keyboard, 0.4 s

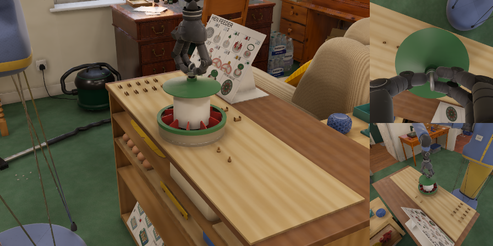R 21 481 1305, 0 100 -1, -66 1 75, 12, tips 0 -19 158, 15 18 159, -15 14 160. Base. Camera 706, 0 46 89, 100 1 0

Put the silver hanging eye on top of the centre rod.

> a1 s2 e41 x12
